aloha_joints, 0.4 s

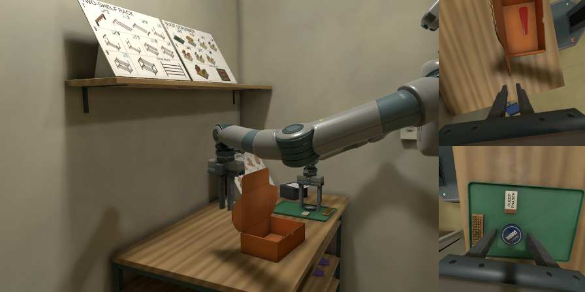R joints 49 51 -74 80 68 -70 -50, 588 -425 845, 0 0 -100, 98 -19 0, 82. L joints 67 31 -67 70 68 -93 -65, 728 273 1030, 0 0 -100, -99 17 0, 24. Torso joints 904. Base. Camera 188 1375 1412, 45 -88 -13, -89 -45 -2
[1.176, 0.548, -1.166, 1.224, 1.186, -1.625, -1.141, 0.19, 0.861, 0.890, -1.295, 1.399, 1.182, -1.215, -0.866, 0.64, 0.904, 0.000, 0.000, 0.000]

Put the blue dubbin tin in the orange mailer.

[1.175, 0.548, -1.166, 1.224, 1.186, -1.625, -1.141, 0.19, 0.854, 0.884, -1.296, 1.387, 1.176, -1.204, -0.869, 0.64, 0.904, 0.000, 0.000, 0.000]
